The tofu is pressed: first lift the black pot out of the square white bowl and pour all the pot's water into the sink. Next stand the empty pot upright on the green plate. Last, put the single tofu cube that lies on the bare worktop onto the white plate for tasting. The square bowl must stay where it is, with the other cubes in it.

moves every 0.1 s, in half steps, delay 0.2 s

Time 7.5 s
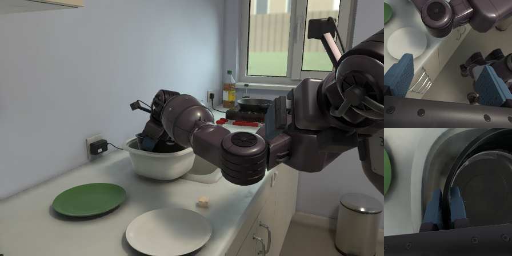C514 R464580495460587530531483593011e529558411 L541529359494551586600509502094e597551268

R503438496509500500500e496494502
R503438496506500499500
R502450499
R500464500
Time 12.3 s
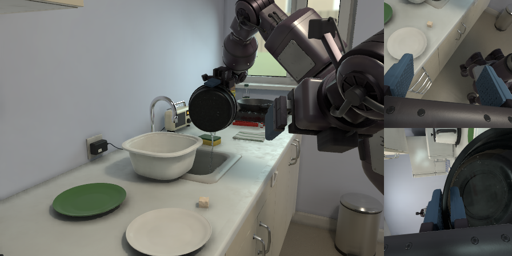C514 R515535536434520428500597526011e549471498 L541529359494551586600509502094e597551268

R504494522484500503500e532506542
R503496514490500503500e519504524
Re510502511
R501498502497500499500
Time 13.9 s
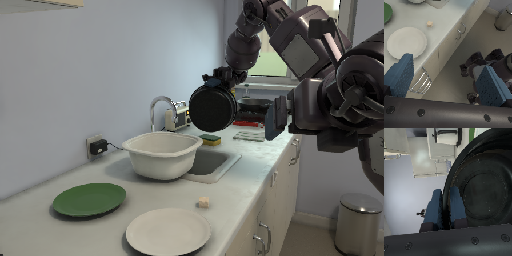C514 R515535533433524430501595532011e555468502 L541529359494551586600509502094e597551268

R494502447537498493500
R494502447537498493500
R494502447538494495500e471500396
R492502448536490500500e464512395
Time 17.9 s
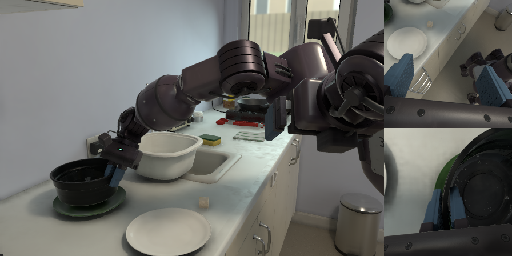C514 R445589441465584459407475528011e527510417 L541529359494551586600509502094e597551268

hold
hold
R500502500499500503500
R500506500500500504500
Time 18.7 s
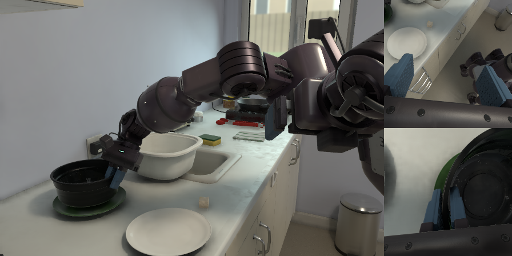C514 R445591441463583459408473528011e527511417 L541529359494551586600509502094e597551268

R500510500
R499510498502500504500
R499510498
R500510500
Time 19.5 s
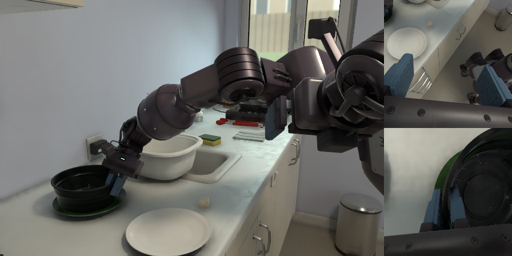C514 R445596441462583459408472528011e526514417 L541529359494551586600509502094e597551268

R500498500
hold
hold
hold
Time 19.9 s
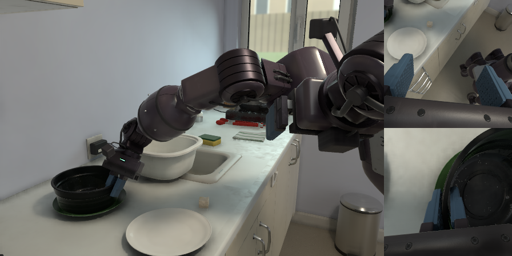C514 R445596441462583459408471528011e526515417 L541530359494551586600508502094e597551268

hold
hold
hold
hold
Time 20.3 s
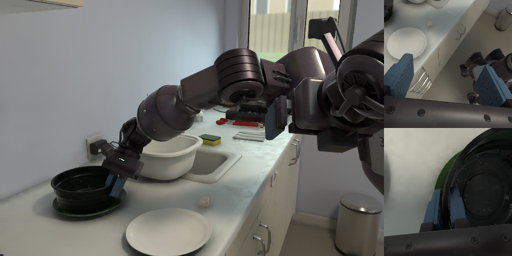C514 R445596441462583459408472528011e526515417 L541529359494551586600509502094e597551268

hold
hold
hold
hold
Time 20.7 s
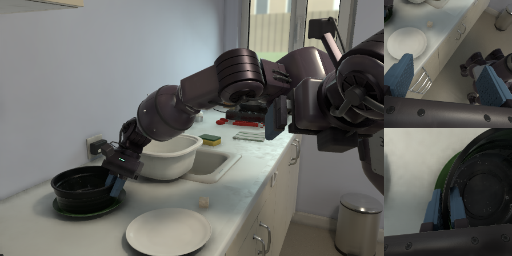C514 R445596441462583459408472528011e526515417 L541529359494551586600509502094e597551268

hold
hold
hold
hold
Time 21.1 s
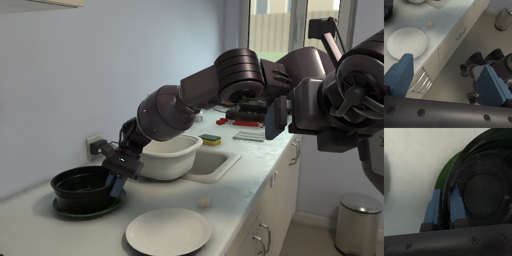C514 R445596441462583459408472528011e526515417 L541529359494551586600509502094e597551268

R500500500500500500529
R501500502498500501500
hold
hold
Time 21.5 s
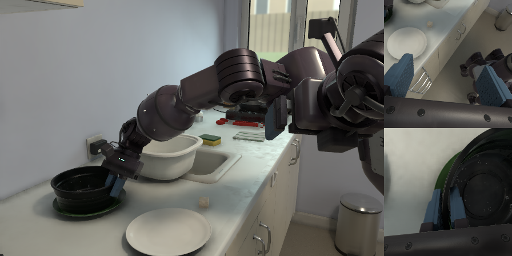C514 R445596441462583458408472528011e526515417 L541529359494551586600509502094e597551268

hold
R499500498
hold
R502490499
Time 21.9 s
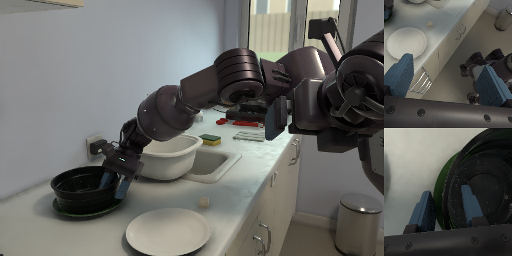C514 R445596441462582458408472528040e525514418 L541529359494551586600509502094e597551268

R504476500e505476502
R508448498e514454502
R512422497e523440498
R513402509500502500500e527442491
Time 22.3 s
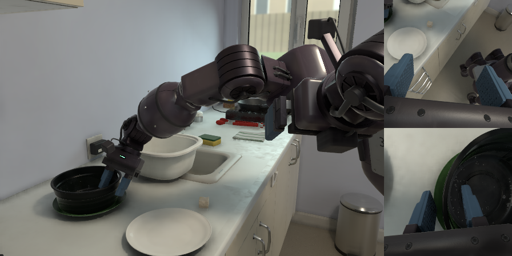C514 R445593441461582458408472528040e526513417 L541529359494551586600509502094e596551268

R515396526498504496500e522450496
R514400547497506495500e515460504 L496506506
R514400560495508494503e509468513 L493510517497500499494
R515402571495508494500e501478520 L490520538496502500500
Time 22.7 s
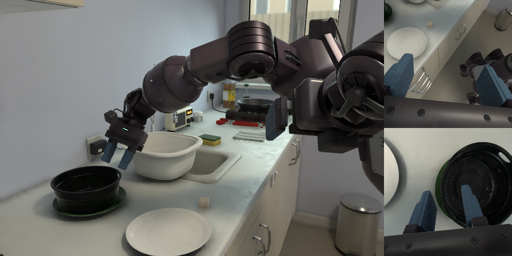C514 R448573444462582458409473530040e531501417 L541530359494551586600508502094e596551268

R515408575493508495508e497480526 L482534558493502499489
R514422582492510493500e491478540 L473548573490502498500
R513426590494512492516e492466555 L469552582488502499486
R518432600494512492500 L472552587488502499500
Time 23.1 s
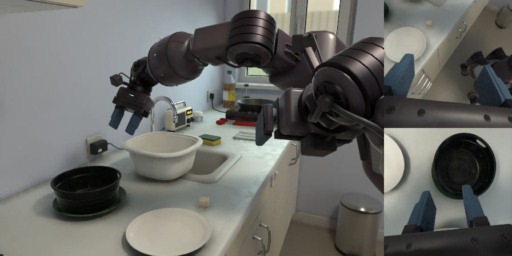C514 R451554459463582457410478537048e532496420 L538535368495555584600508501085e592552272

R521444606492512493511 L472552589488502499495
R520456608491512491500 L469554587488502499500
R518462609491514491512 L469556587488502499495
R521464610491514491500 L469554587488502499500
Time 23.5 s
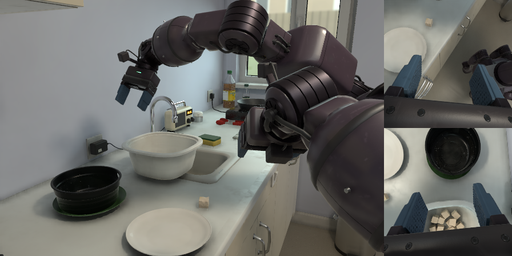C514 R455541479464582456412485545069e529489433 L532546385497561579600507498073e579553282

R521466612491514491509 L472554587488502499495
R520468608493512490500 L470554588488502499500
R517470599493512490504 L470554588490504498495
R512476574495510494500 L469554587490504498500
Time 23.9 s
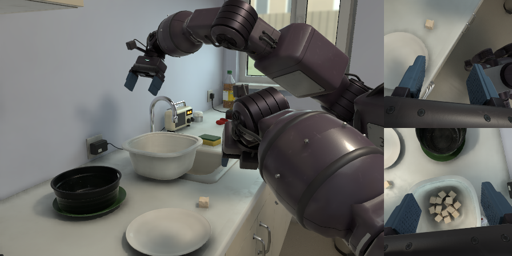C514 R459533502465582455416494554090e527486451 L526558403500568573600505495063e567554296

R509484549496506497500 L471554586488502499495
R505492524497504499500 L471554586488502499500
L469554587488502499495
R498498501500500500500 L469556587488502499500
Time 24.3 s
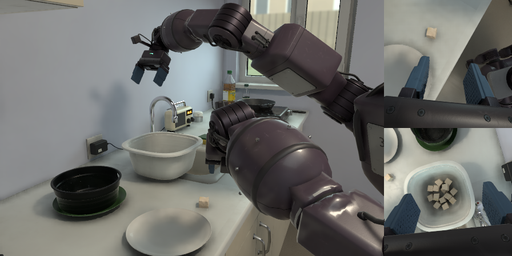C514 R461529516466582454419500559094e527486465 L519569421503574568600503493053e558555313

L469554587488502499496e480494599
R500500500 L472552583490502498500
L475546577490502498500
L482538558493500499500
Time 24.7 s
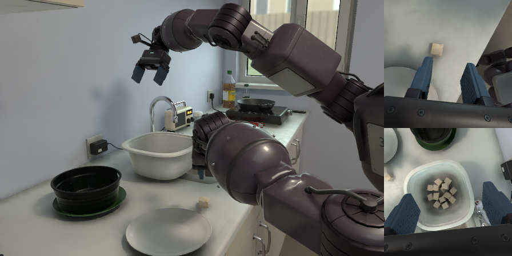C514 R461528517466582454420500559094e527486467 L513581439505579561600501490044e552556333

L485524537496500500500
L491510518
L496502506498500501497
L501500502500500500497
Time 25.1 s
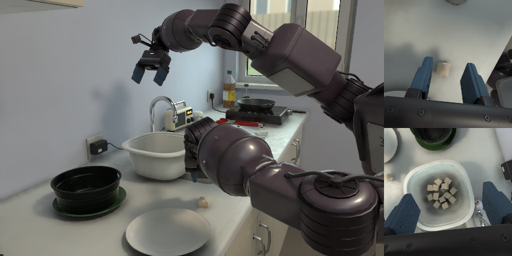C514 R461529517466582454420500559094e527486467 L509587450506582557599500489044e551556349

hold
L499502498500500500500
hold
hold
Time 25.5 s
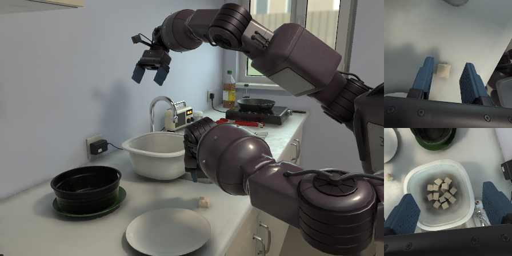C514 R461528517466582454420500559094e527486467 L509588450506582557599500489041e551556350

L500508500
L499522498
L497542499
L496558497500500500497
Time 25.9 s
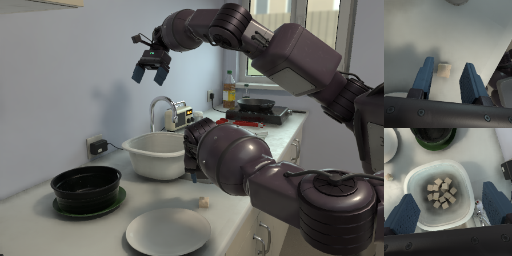C514 R461528517466582454420500559094e527486467 L509589450506582557599500489041e551556350

L499562498
L499556498
L500540500e504516503
L500528500500500500497
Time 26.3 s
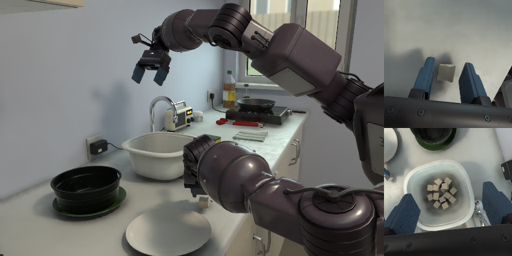C514 R461528517466582454420500559094e527486467 L509600450506582557599500489038e553562350

L500514500
L500506500
hold
L500500500500500500497
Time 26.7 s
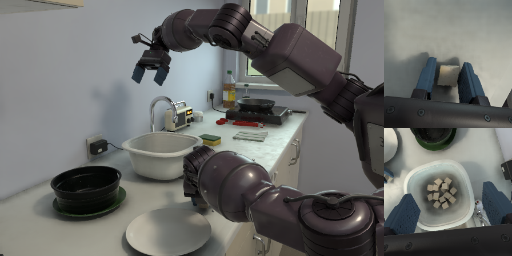C514 R461528517466582454420500559094e527486467 L509605450506582557599500489035e553565351

L500500500500500500496
hold
L500500500500500500497
hold
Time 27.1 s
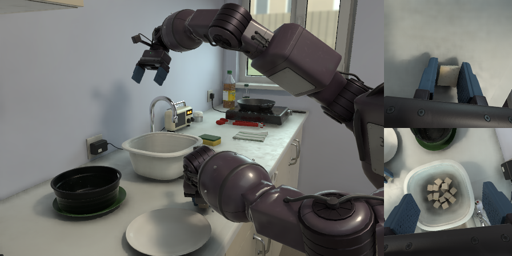C514 R461528517466582454420500559094e527486467 L509605450506582557599500489031e553565351

L500500500500500500497
hold
L500500500500500500497
hold
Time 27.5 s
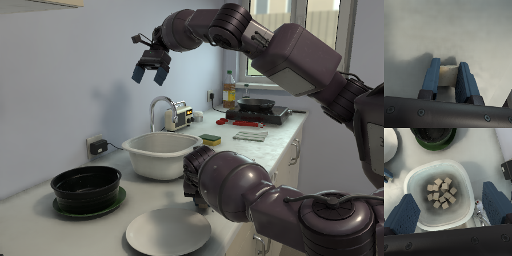C514 R461528517466582454420500559094e527486467 L509605450506582557599500489025e553565351

hold
L500498500
L498488496
L496476493
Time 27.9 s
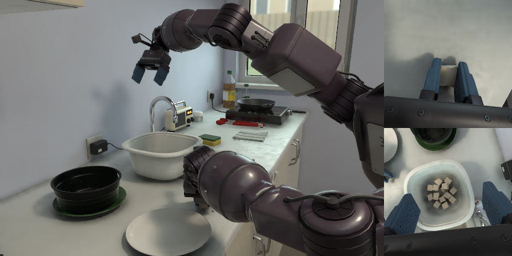C514 R461528517466582454420500559094e527486467 L509605450506582557599500489022e553565351

L492456488
L490444485
L490450485
L494466487
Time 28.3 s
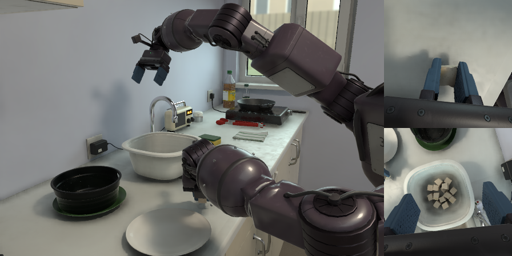C514 R461528517466582454419500559094e527486467 L508599448506582557599500489022e553563350

L497482495
hold
hold
L494500492500496500500
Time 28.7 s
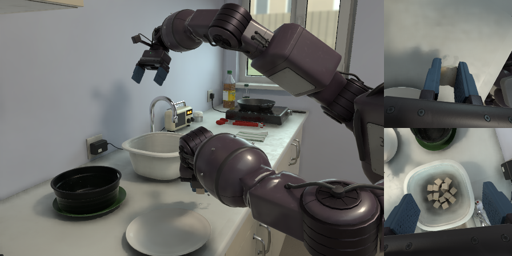C514 R461528517466582454420500559094e527486467 L506592446506582557599500489022e552559348

L489502481500490500500
L476502460500484500500e501494466
L466502443500478500500
L455500431500470500500
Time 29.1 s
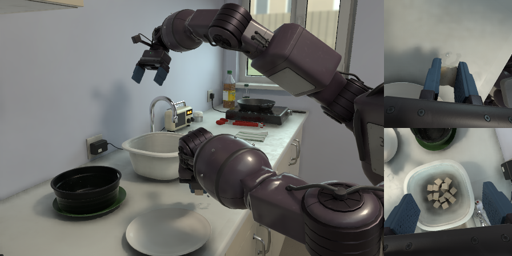C514 R461528517466582454419500559094e527486467 L505593443504582557600500493022e552559346

L451502424500466500500
L449502418500466500500
L451504419500468500500
L458516432500474500500
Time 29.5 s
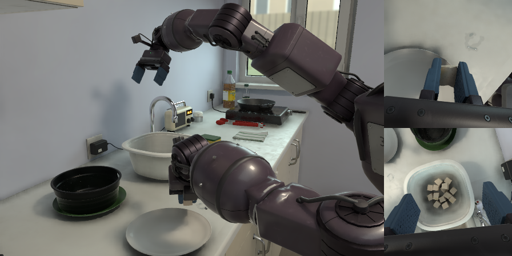C514 R461528517466582454420500559094e527486467 L496593429491582556599500515022e553558336

L464528444500480500500e507506470
L476538460500488500500
L486538476
L494532487
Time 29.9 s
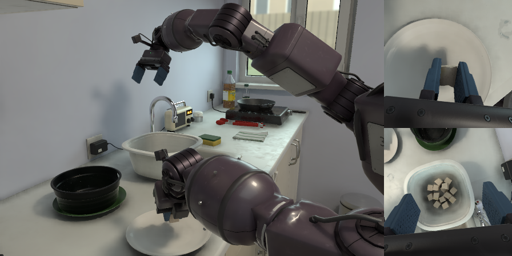C514 R461528517466582454420500559094e527486467 L488597415482582554595500532022e554559327

L496524491500500500518
L497514495
hold
L498500501
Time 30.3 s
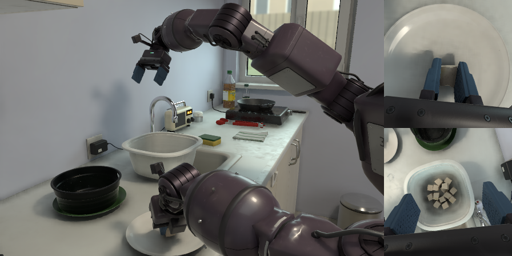C514 R461528517466582454420500559094e527486467 L486603412481582554595500533022e556563326

hold
L500500500
L500498500
L500486500
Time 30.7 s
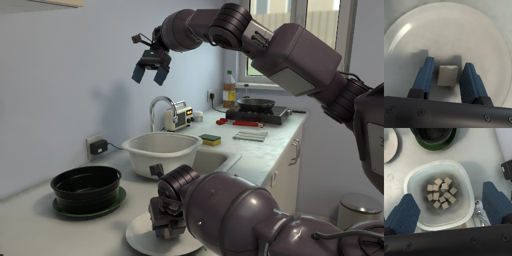C514 R461528517466582454420500559094e527486467 L486603412481582554595500533040e556563326

L500470500500500500506
L503442496
L503420492500500500528
L505398487e495442480
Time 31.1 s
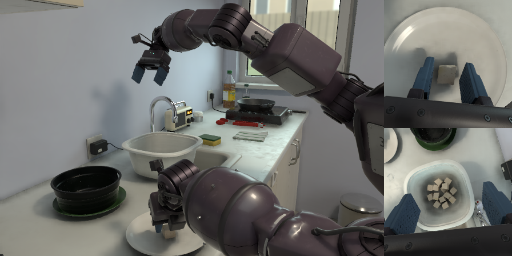C514 R461528517466582454420500559094e527486467 L486599412482582554595500532040e555562325

L507394483500500500535e496438478
L507396479e498440477
L507410479500500500512
L505432484
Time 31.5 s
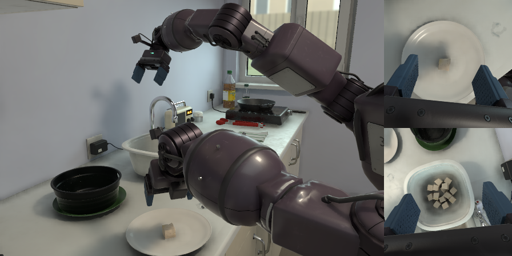C514 R461528517466582454420500559094e527486467 L487578409481582554595500533088e554551322

L502456490
L502480499
L500494500
hold
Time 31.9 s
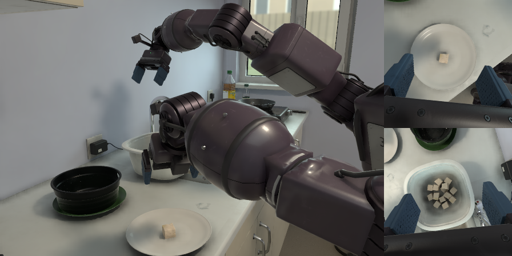C514 R461528517466582454420500559094e527486467 L488566406481582554594500533094e555544319

hold
hold
hold
hold
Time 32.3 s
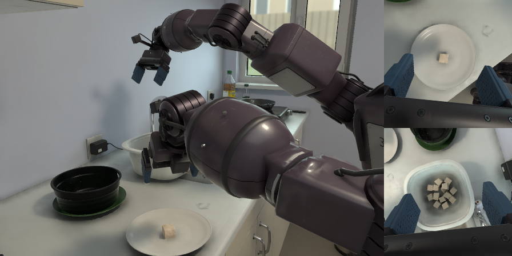C514 R461528517466582454420500559094e527486467 L488566406481582554595500533094e554543319

hold
L500500500
hold
hold
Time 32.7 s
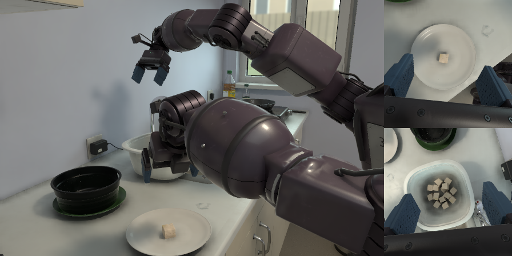C514 R461528517466582454420500559094e527486467 L488566406481582554595500533094e554543319

hold
hold
hold
hold
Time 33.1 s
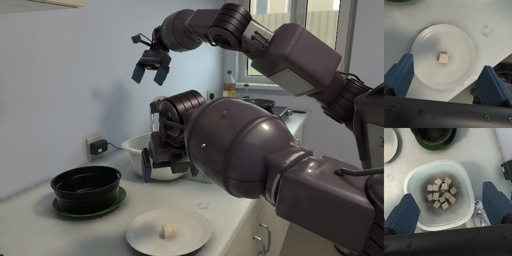C514 R461528517466582454420500559094e527486467 L488566406481582554595500533094e554543319

hold
hold
hold
hold
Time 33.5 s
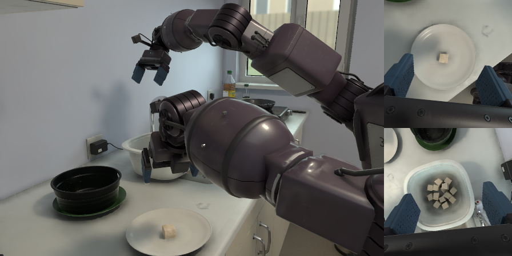C514 R461528517466582454420500559094e527486467 L488566406481582554595500533094e554543319

done
